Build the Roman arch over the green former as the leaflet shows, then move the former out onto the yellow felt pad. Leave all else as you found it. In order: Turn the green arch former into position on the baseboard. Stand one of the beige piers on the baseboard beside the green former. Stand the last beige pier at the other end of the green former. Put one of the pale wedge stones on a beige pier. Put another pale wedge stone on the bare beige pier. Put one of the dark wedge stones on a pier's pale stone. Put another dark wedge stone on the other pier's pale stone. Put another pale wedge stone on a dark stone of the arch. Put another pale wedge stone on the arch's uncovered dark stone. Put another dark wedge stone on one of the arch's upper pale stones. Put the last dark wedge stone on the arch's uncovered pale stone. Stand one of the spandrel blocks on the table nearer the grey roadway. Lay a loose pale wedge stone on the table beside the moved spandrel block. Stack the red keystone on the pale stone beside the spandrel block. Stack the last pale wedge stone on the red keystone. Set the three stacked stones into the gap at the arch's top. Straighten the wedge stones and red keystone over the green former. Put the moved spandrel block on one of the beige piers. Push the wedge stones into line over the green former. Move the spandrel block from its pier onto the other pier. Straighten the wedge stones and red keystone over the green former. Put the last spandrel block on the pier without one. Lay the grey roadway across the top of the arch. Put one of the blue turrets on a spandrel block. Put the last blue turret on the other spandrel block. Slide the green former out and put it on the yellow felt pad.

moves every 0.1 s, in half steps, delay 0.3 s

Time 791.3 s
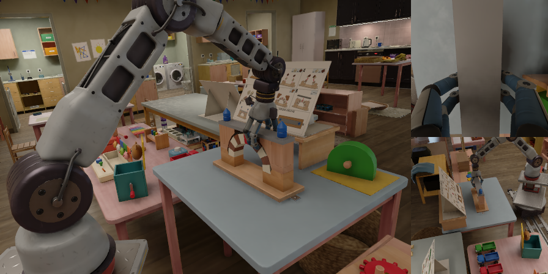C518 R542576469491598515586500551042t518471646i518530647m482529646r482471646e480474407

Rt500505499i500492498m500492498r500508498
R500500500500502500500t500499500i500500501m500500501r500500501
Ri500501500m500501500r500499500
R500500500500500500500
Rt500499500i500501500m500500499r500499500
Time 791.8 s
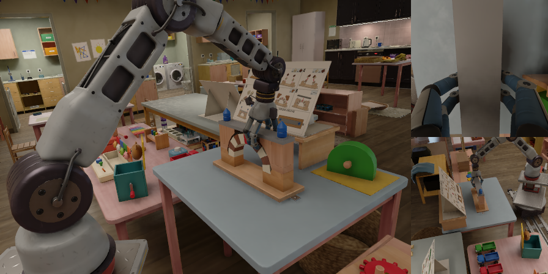C518 R542576469491598515586500551044t518470646i518530647m482530647r482470646e480474407

Ri500501500m500501500r500499500
Rt500495500i500505500m500505500r500495500
Rt500492500i500508500m500509500r500492500
Rt500489500i500510500m500511500r500489500
Rt500489500i500511500m500511500r500488500
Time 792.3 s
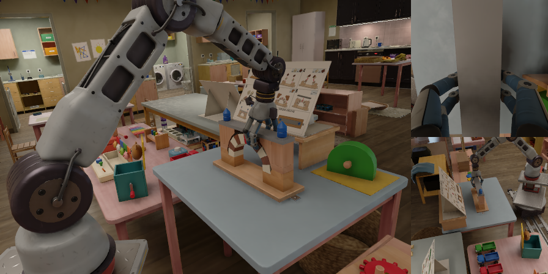C518 R542576469491598515586500551049t518468646i518533647m482533646r482468647e480474407

R500498500t500489500i500512500m500511500r500488500
R500494500t500489500i500512500m500511500r500488500
R500476500t500489500i500512500m500512500r500489500
R500456500t500489500i500511500m500512500r500489500
R500438500500498500500t500489500i500511500m500512500r500489500
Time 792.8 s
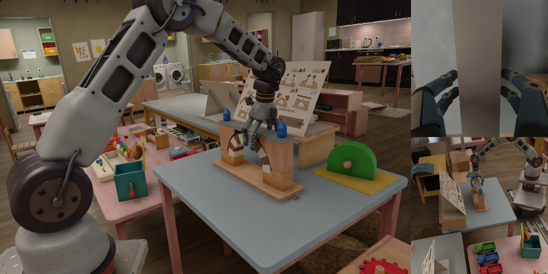C518 R542576469491598515586500551083t518450647i518549647m482549647r482451647e480474407

R500434500501494498500t500489500i500511499m500511500r500489500
R494446498502482494500t500491500i500511499m500511499r500489499
R485464495501472490500t500493501i500511500m500510500r500489500
R476480495501466490500t500493500i500507500r500493500
R471486493502464488500r500497500
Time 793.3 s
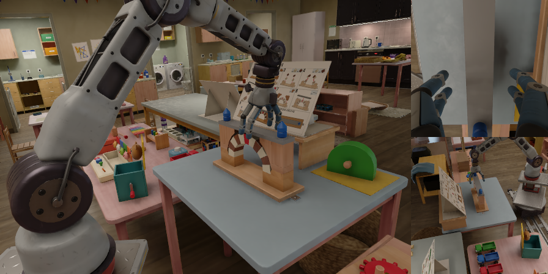C518 R542562469492598516583498555119t518433647i518567647m482567647r482433647e476470404

R467492492502462488500
R465494491500462487500
R465498491499462489500
R465500491499462489500
R465502491497462489500
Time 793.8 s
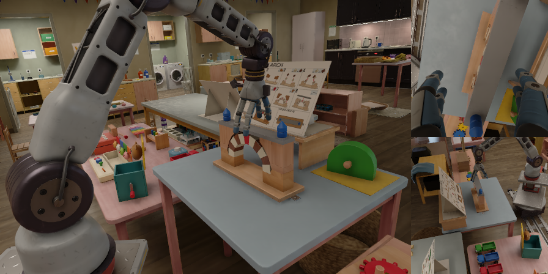C518 R534558467498599515561489579126t518425647i518574647m482574647r482426647e468463400

R465504491497464489500
R465504491497464489500
R465504491497462489500
R465506491497462489500
R467510492497464489500
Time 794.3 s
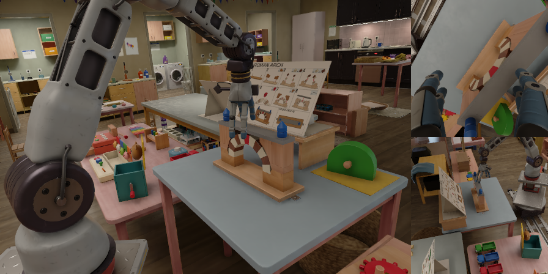C518 R526559465504599514530486594126t518425647i518574647m482574647r482426647e460458397

R467512492497464489500
R467514492495462490500
R469516493495462490500
R473520494495462490500
R477524493495464490500
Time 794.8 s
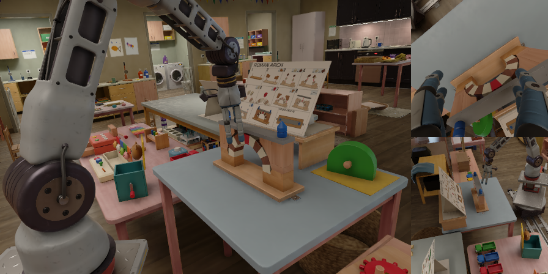C518 R516562462510599513492488599126t518425647i518574647m482574647r482426647e454455394

R478528496493464489500
R482530497493464489500
R489530497495466490500
R494524498496474493500
R498518499495482494500
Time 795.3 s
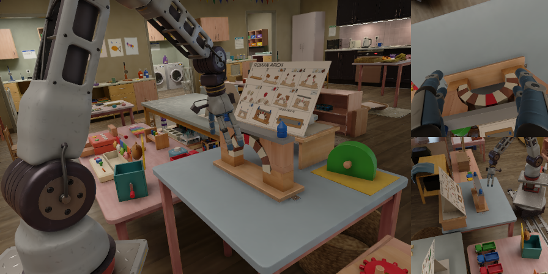C518 R511568461515598511463495593126t518425647i518574647m482574647r482426647e451454394

R500510500497490497500
R500506500
hold
R500500500500500500500
hold
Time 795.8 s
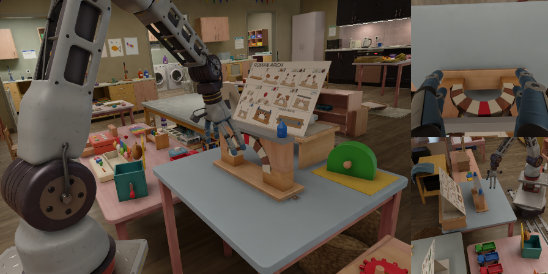C518 R511572461518598511449499586126t518425647i518574647m482574647r482426647e451455396

R500500500
hold
hold
hold
hold
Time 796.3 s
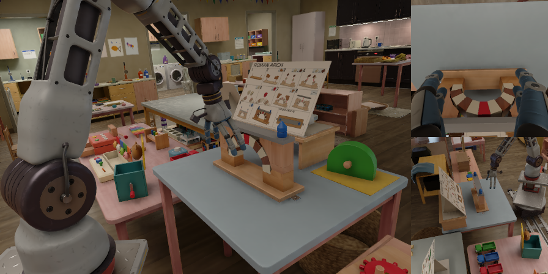C518 R511572461518598511449499586126t518425647i518574647m482574647r482426647e451455396

hold
hold
hold
hold
hold
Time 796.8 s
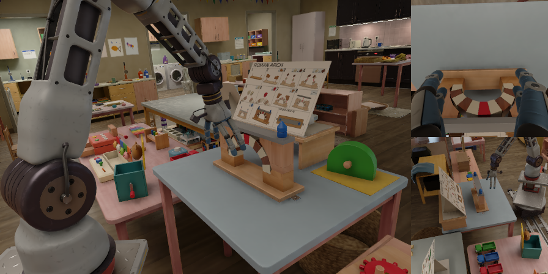C518 R511572461518598511449499586126t518425647i518574647m482574647r482426647e451455396

hold
hold
hold
hold
hold
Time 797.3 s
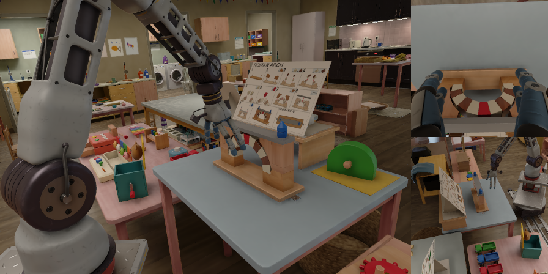C518 R511572461518598511449499586126t518425647i518574647m482574647r482426647e451455396

hold
hold
hold
hold
hold
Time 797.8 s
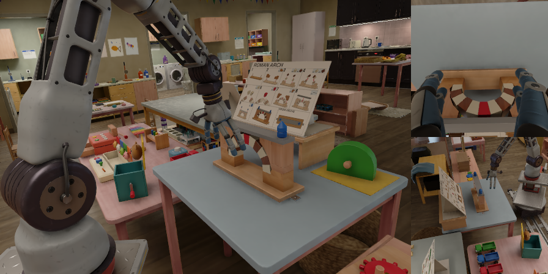C518 R511572461518598511449499586126t518425647i518574647m482574647r482426647e451455396

hold
hold
hold
hold
hold
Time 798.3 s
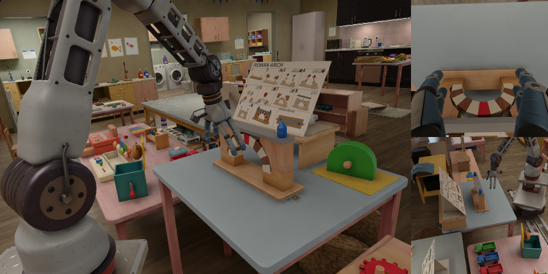C518 R511572461518598511449499586126t518425647i518574647m482574647r482426647e451455396

hold
hold
hold
hold
hold
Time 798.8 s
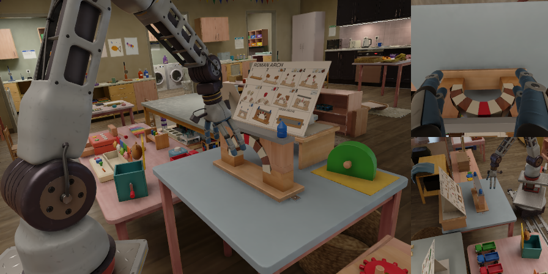C518 R511572461518598511449499586126t518425647i518574647m482574647r482426647e451455396

hold
hold
hold
hold
hold
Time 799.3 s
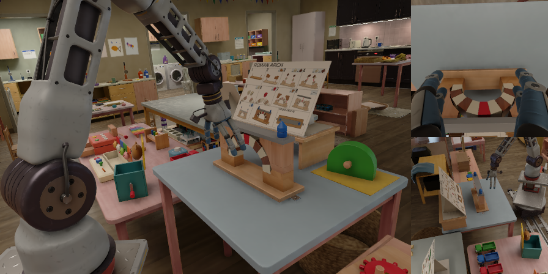C518 R511572461518598511449499586126t518425647i518574647m482574647r482426647e451455396

hold
hold
hold
hold
hold
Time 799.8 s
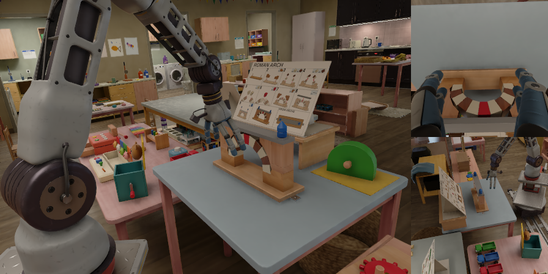C518 R511572461518598511449499586126t518425647i518574647m482574647r482426647e451455396

done
